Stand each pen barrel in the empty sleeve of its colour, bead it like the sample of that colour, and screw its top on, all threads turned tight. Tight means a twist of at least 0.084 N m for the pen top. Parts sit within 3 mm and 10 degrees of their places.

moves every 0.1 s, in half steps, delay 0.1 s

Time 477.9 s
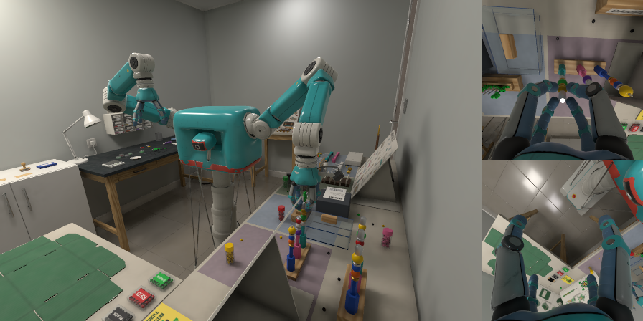C518 R407526478499600500585500448126t500427623i572500623m500572623r428500623e354504515 L543586402500600500539500408021t500517623i518500623m500483623r483500623e565491458

L502498500500396500500e502502500
L502496502500396500500e500500500
L500496502500394502500e496496499
L500498502500394502500e498498498
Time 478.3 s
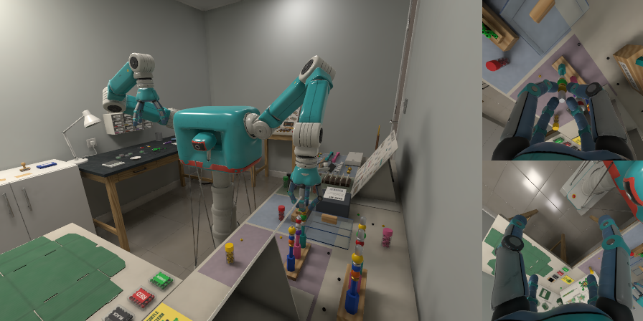C518 R407526478499600500585500448126t500427623i572500623m500572623r428500623e354504515 L543586402500600500593500464021t500517623i518500623m500483623r483500623e564491457

L500498502502394502500e502504500
L500498502502404502500e494498499
L500496500500424500500
L500496500500448500500
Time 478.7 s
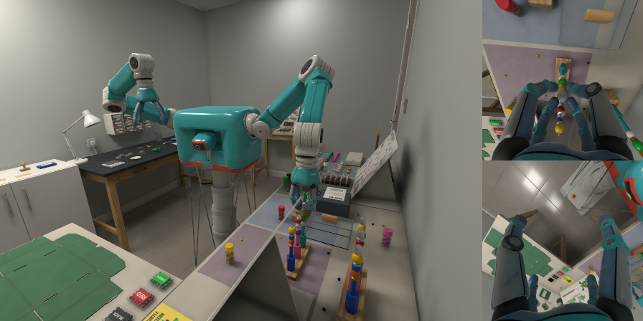C518 R407526478499600500585500448126t500427623i572500623m500572623r428500623e354505515 L543586402499600501592500540021t500517623i518500623m500483623r483500623e563490457

L500498502500476500500
L502498502500494500500
hold
hold
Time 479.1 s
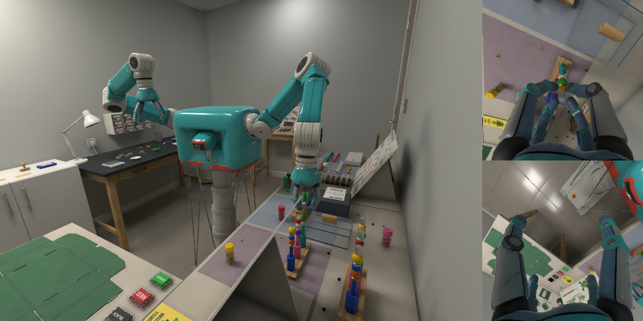C518 R407526478499600500585500448126t500427623i572500623m500572623r428500623e354504515 L543586402500600500579500561021t500517623i518500623m500483623r483500623e560488457

hold
Lt500496500i496500500m500504500r504500500
Lt500495500i495500500m500505500r505500500
Lt500495500i494500500m500505500r505500500
Lt500495500i494500500m500506500r506500500
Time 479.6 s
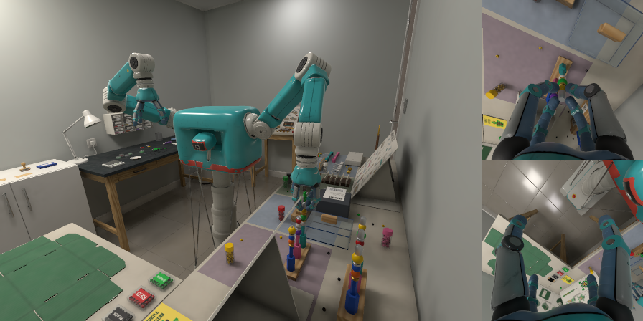C518 R407526478499600500585500448126t500427623i572500623m500572623r428500623e354504515 L543586402500600500580500561016t500514623i515500624m500485623r485500623e560488457

Lt500495500i494500500m500506500r506500500
Lt500498500m500504500r506500500
Lt500497498i495500497m500505497r504500497
Lt500494496i490500494m500510494r509500494
